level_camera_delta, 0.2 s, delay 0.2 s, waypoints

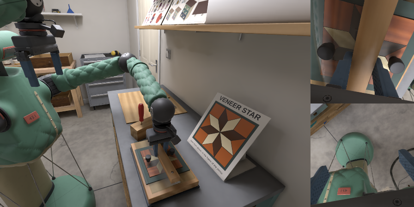R -345 143 470, 0 100 0, -2 0 -100, 110. L 23 471 473, -1 100 4, -94 0 -35, 31. Camera 553, 0 45 89, 100 0 0

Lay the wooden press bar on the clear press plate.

R500500500500500500500 L500512499502500501469
